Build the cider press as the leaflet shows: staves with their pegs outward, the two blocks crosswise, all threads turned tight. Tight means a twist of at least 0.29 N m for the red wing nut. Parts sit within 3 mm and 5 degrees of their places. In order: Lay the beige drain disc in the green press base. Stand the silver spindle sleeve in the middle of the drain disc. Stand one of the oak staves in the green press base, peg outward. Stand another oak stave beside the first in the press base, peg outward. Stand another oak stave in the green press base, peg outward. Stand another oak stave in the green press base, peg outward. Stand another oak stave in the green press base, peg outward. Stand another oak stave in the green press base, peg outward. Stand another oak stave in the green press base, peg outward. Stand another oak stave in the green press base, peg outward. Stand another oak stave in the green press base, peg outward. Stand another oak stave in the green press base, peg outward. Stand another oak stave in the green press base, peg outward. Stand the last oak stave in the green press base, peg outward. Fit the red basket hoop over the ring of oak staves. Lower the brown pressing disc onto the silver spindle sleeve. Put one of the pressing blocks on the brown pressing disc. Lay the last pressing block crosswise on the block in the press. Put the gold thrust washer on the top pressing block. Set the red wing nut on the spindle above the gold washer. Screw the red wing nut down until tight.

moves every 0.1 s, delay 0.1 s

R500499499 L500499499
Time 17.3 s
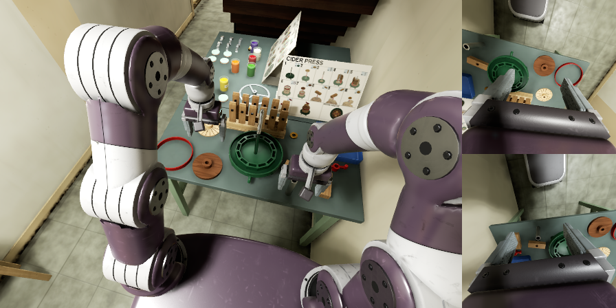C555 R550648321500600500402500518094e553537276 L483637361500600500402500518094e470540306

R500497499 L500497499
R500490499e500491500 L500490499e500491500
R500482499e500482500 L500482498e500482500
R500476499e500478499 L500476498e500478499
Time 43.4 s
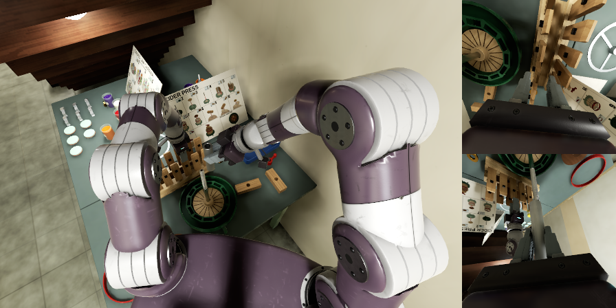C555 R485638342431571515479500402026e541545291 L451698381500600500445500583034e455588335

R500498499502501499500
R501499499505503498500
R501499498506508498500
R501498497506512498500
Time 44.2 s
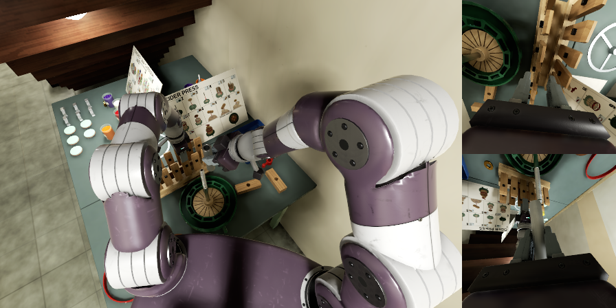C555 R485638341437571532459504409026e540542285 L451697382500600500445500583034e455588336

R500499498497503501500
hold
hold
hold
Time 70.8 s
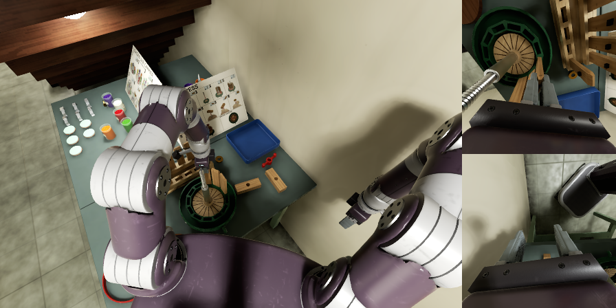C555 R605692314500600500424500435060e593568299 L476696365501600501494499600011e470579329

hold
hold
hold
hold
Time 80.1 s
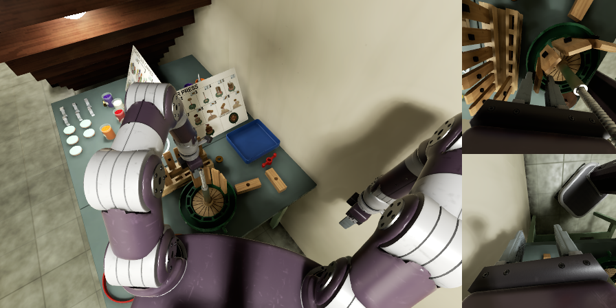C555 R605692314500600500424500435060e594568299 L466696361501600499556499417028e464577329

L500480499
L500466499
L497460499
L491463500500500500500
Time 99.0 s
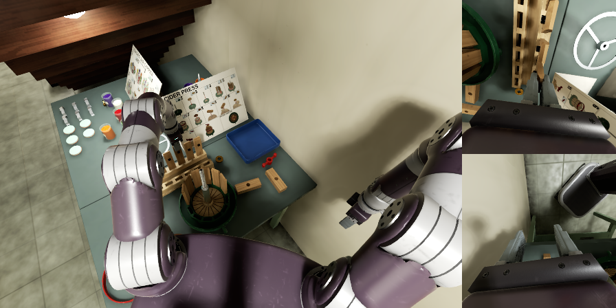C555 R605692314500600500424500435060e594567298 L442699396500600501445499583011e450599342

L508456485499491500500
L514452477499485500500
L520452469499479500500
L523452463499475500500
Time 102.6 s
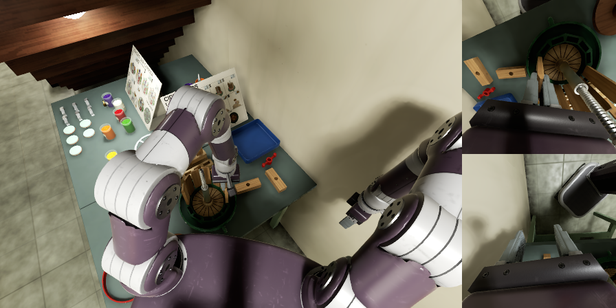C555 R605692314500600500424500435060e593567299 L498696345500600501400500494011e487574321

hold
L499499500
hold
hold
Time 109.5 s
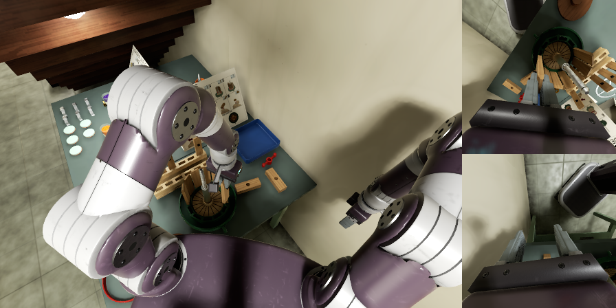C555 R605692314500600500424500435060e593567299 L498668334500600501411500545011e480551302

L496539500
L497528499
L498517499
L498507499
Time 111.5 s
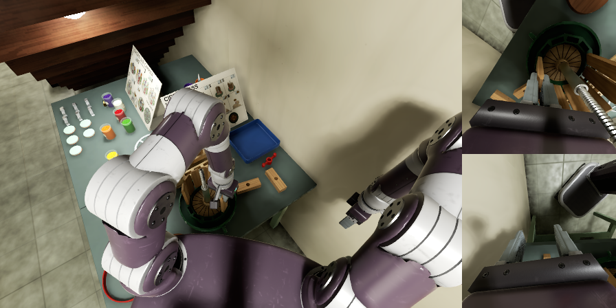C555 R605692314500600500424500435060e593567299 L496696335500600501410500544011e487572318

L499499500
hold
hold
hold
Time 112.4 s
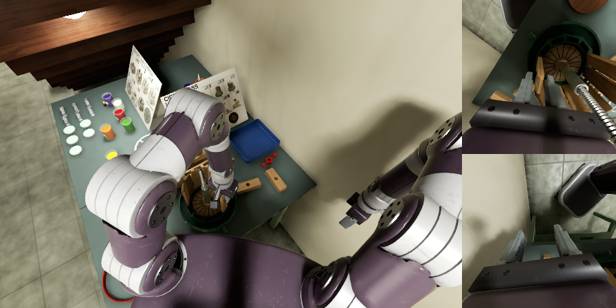C555 R605692314500600500424500435060e593567299 L496696335500600501410500545028e487572317

L499491499
L499482499
L499467499
L498458501
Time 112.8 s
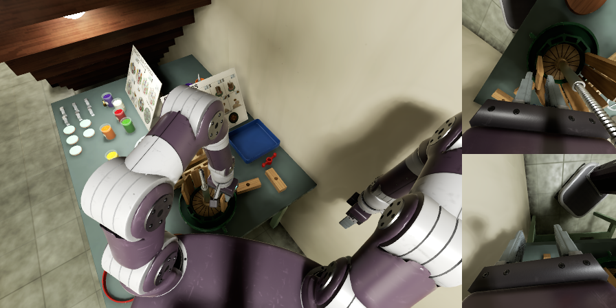C555 R605692314500600500424500435060e593567299 L496692335500600501410500545028e486569315

L494459508500501500500
L489469519500503500500
L483487534499505500500
L476503545499507501506
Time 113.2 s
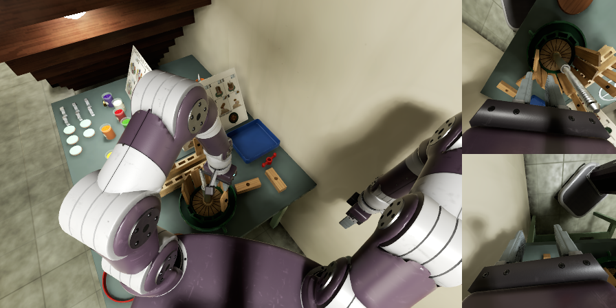C555 R605692314500600500424500435060e593567299 L494676339501600502411500546028e480557309

L468512549500509501500
L461516547500510500500
L454517541501510500500
L448518535501510501500
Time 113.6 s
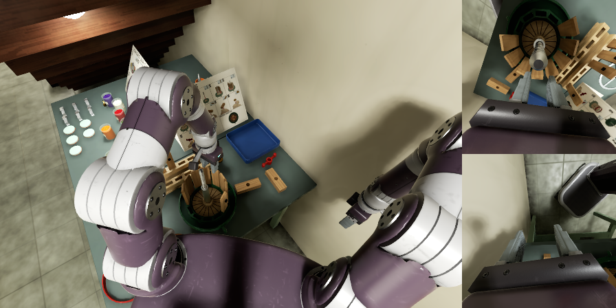C555 R605692314500600500424500435060e593567299 L481680359501600500418501557034e472564321

L445518532501510501500
L444518531501511501500
L444518531501512501500
L445518530501512501500
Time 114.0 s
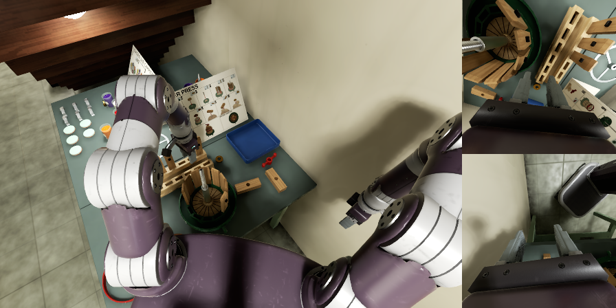C555 R605692314500600500424500435060e594567299 L458687374501600499428501570034e459575332

L448517527501512501500
L456514523501511501500
L469509516502508501500
L482505509502504501500
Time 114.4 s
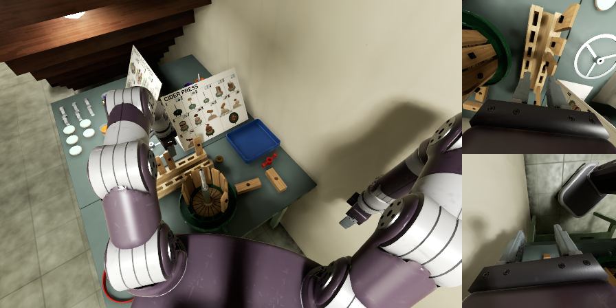C555 R605692314500600500424500435060e594567298 L436695386501600499442501581034e446589338

L492502503501502501500
hold
hold
L500504499
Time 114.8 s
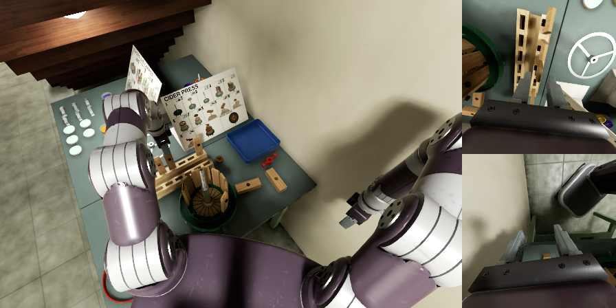C555 R605692314500600500424500435060e594567299 L431696389500600500445500584034e444592339

L500510499
L499516500
L499519500501500500500
L500517499
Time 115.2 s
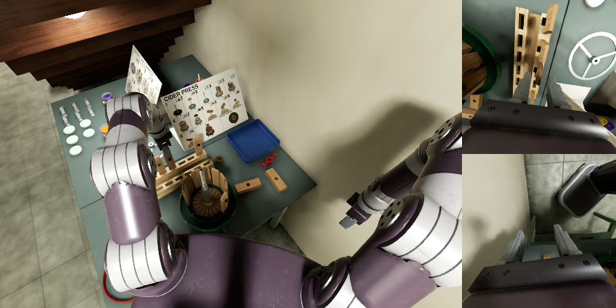C555 R605692314500600500424500435060e594567299 L431700389500600500445500584034e443596340

L500511499501500501466
L500505499
L500501498500500500500
hold
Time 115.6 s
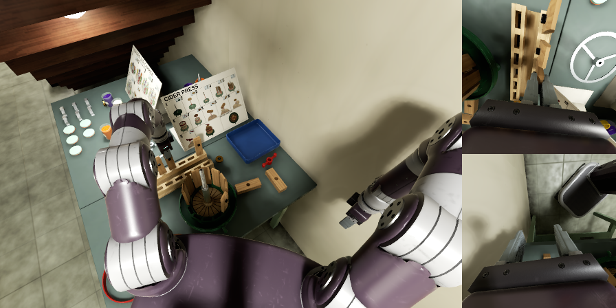C555 R605692314500600500424500435060e594567298 L431706389499600501445499584011e443600341

L500499499
L500495499
L500488499
L500477499
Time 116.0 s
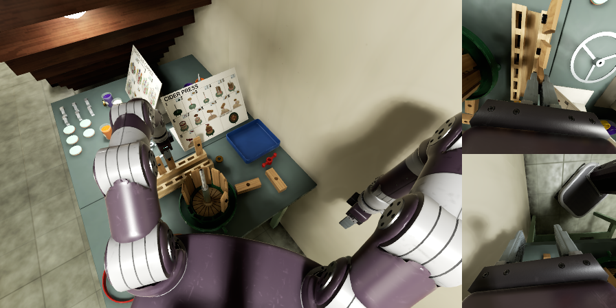C555 R605692314500600500424500435060e594567298 L431706389500600501445499584011e443599341

L500467499
L500457499
L500450499
L500445499
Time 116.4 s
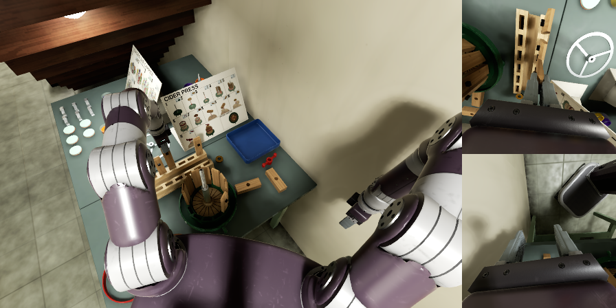C555 R605692314500600500424500435060e594567298 L431692389499600501445499583011e444588338

L500441498
L503443494
L508450487499498500500
L516462475499496500500
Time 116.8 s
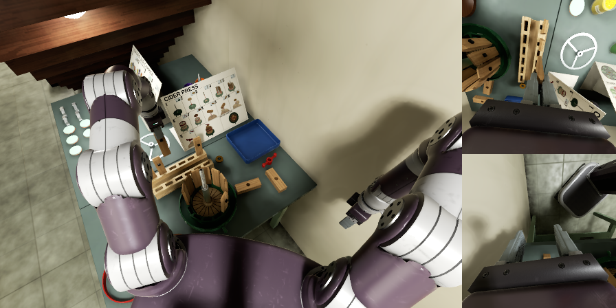C555 R605692314500600500424500435060e594567299 L432668388499600501445499584011e446572331

L523474462500495499500
L529483453500495499500
L532488447499495499500
L533491446498495499500
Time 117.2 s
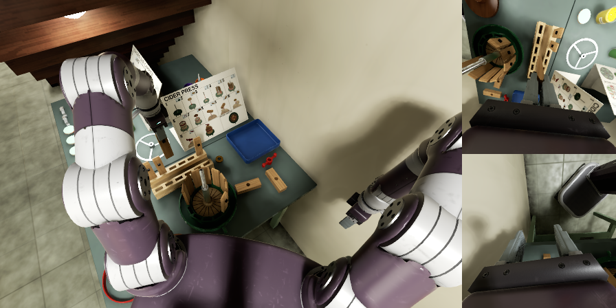C555 R605692314500600500424500435060e594567299 L441656373499600502439498579011e452556318

L533492446498495499500
L533493447
L533495448499498499500
L534504453499500499500
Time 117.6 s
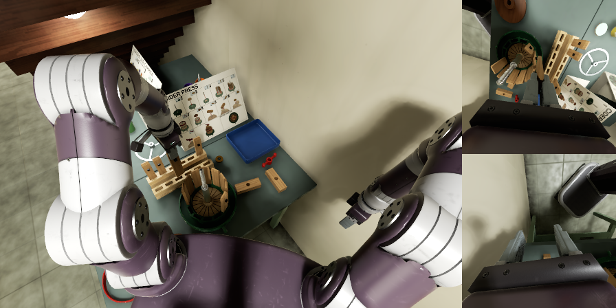C555 R605692314500600500424500435060e594567299 L456653351500600502434498575011e459546301

L535515461499503499500
L537528471499505499500
L538537478499506499500
L537543482499506499500
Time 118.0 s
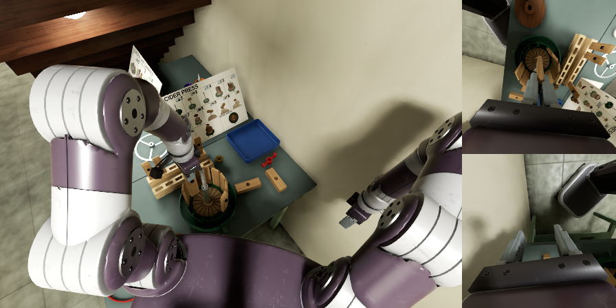C555 R605692314500600500424500435060e594567300 L471659335499600501437498577011e466545295

L535544484500506499500
Re500500499 L528541487500505498500e529525531
L519536490500503498500e524524527
L509526494
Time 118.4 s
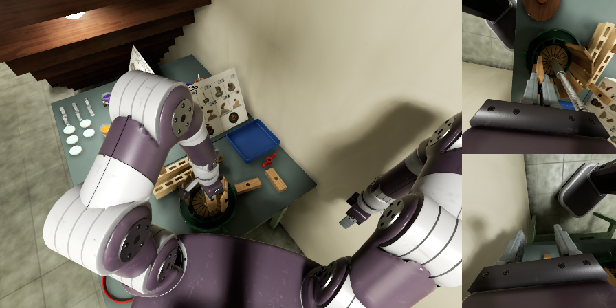C555 R605692314500600500424500435060e593568299 L486679328500600500444499583011e477556307

L502515497501501499500
L500507498
hold
hold
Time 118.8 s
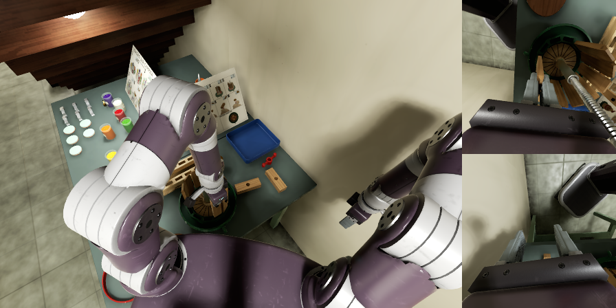C555 R605692314500600500424500435060e593567298 L489687327501600501445500583011e481562311

L499499499
L499500499
L499502499
L499504499
L498507500
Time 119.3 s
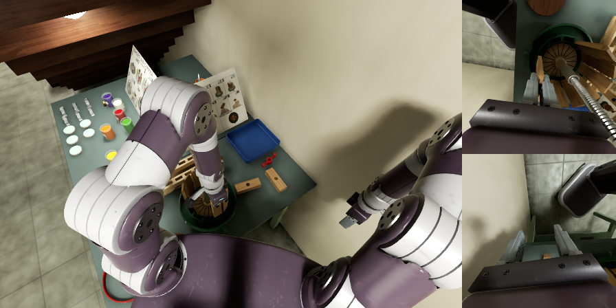C555 R605692314500600500424500435060e593567299 L489687327501600501445500583011e482562312

L498511500
L499515500500500500500
Re500500501 L500516499e502516504
Re500500502 L500513499e500514499
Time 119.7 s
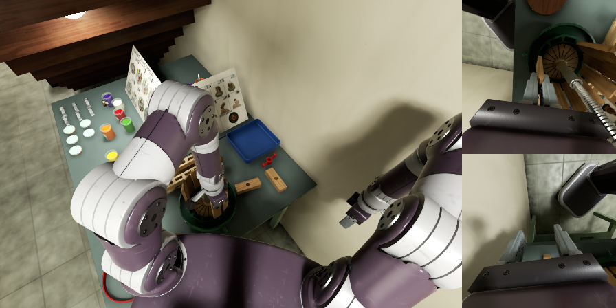C555 R605692314500600500424500435060e593567299 L489692327500600500445500583011e483567315

Re500500502 L499508499e500509499
Re501500502 L499503499e500504500
Le501501501
hold
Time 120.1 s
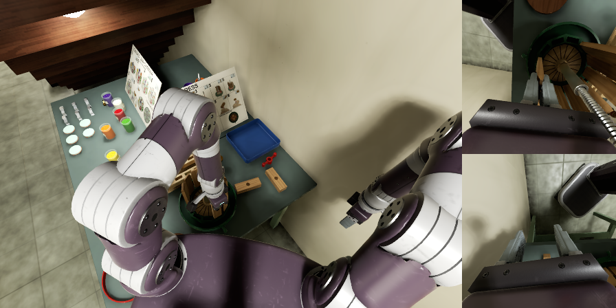C555 R605691314500600500424500435060e593566299 L489696327500600501445500583011e483570315

hold
L499499499
hold
hold
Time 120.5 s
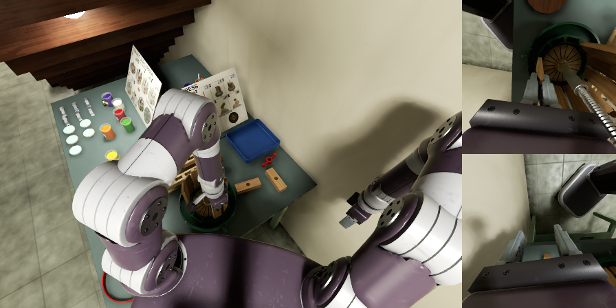C555 R605692314500600500424500435060e594567299 L489696327500600501445500583011e483571315

hold
L499500500500500500517
hold
hold
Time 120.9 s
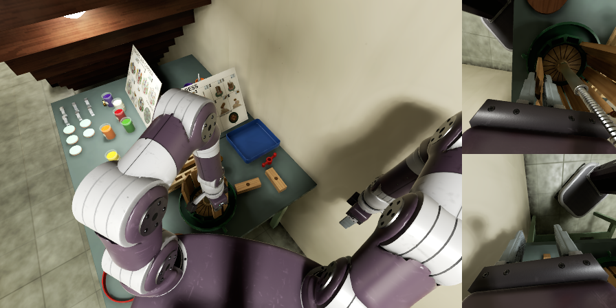C555 R605691314500600500424500435060e594567299 L489696327500600501445500583028e483571315

L499499499
hold
L499494499
L499487499
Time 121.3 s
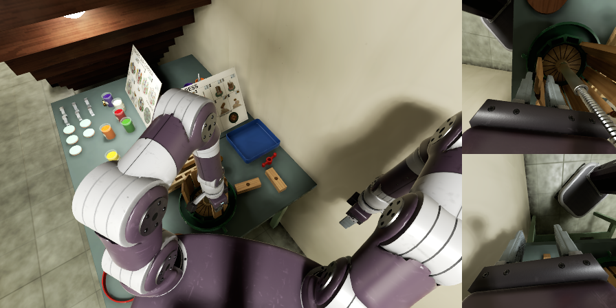C555 R605691314500600500424500435060e594567299 L489696327500600501445500583028e483571315

L500474499
L500462499
L501459504
L503462512499501500500
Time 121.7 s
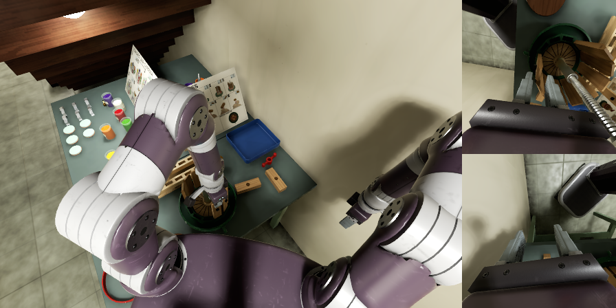C555 R605691314500600500424500435060e594567299 L489683327501600501445499583028e480561309

L508477527499503500500
L513495541499505501506
L517507552500507501500
L518513557500507500500
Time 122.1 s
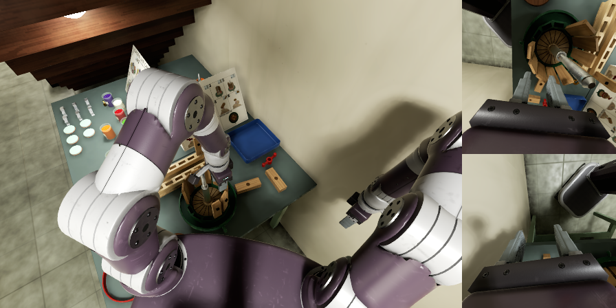C555 R605691314500600500424500435060e594567300 L494676341500600500450500587034e479557309

L512516559500506499500
L504517559501505499500
L494517558502503500500
L486517558
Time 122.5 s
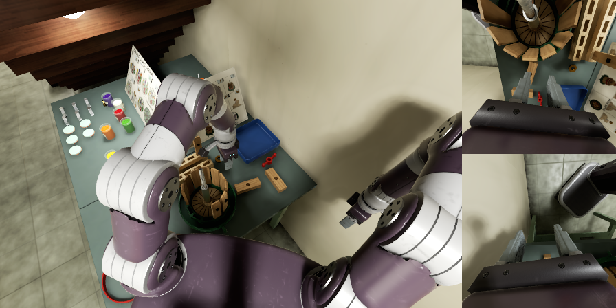C555 R605691314500600500424500435060e593567299 L498683367500600499458501591034e482570324

L482516556
L482514552501501500500
L486510538
L491507524502501500500
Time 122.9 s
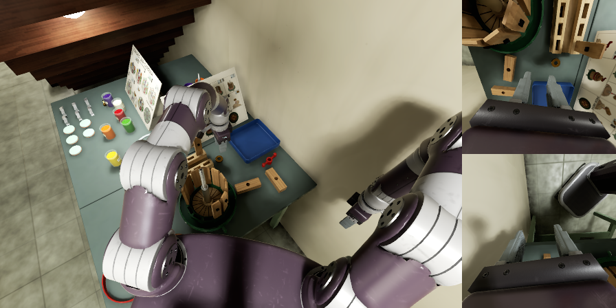C555 R605691314500600500424500435060e594567299 L491689390500600498459501591034e479586337

L495503511
L498500503
hold
hold
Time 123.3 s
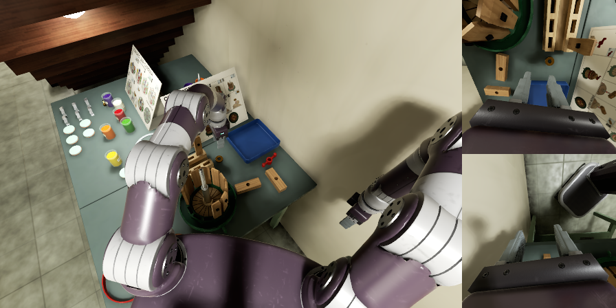C555 R605691314500600500424500435060e594567299 L489691395500600500459500591034e477592341

hold
B507502508
B519505524
B531508540
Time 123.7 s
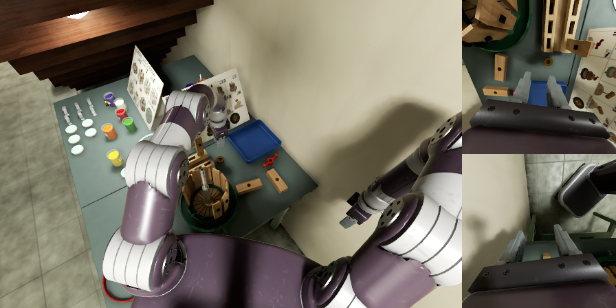C555 R605691315500600501424500435060e594567299 L489690396499600501459499591034e478592342

B538510548
B536510545
B527507533
B512503516
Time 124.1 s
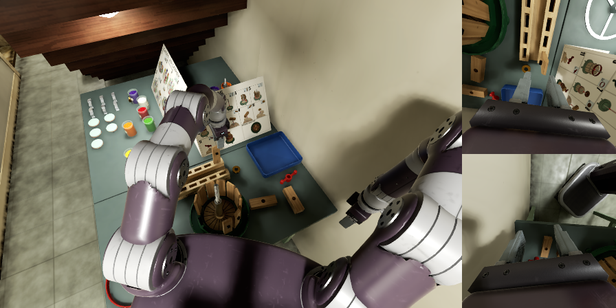C556 R605692313500600499424500435060e594567293 L489692394500600499459500591034e478592337

hold
hold
hold
hold
